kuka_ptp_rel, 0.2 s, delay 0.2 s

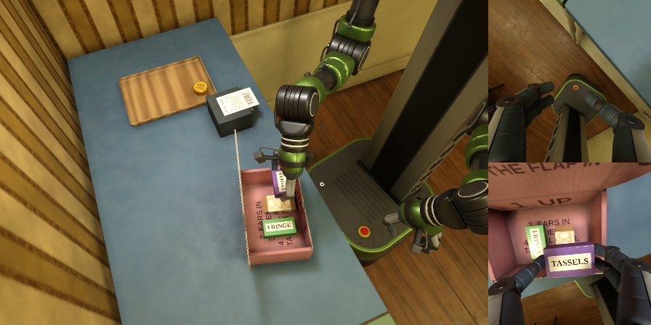R joints -25 9 107 18 -80 142, 520 0 117, 11 -7 -99, -47 -88 1, 65, tips 0 -41 145, 12 41 147, -12 41 147. L joints 22 -14 129 37 -107 110, 360 277 100, -4 8 -100, 46 -88 -8, 46, tips 0 32 145, 12 -31 147, -12 -31 147. Torso joints 606. Base. Camera 814 317 921, -26 -45 -86, -83 55 -3

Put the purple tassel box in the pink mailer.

R: PTP_REL {A1 -1.23, A2 1.19, A3 -6.48, A4 -0.34, A5 5.43, A6 -0.29}
R: GRIP(49.9)
L: PTP_REL {A1 -0.03, A2 -0.05, A3 0.09, A4 -0.01, A5 0.01, A6 0.03}
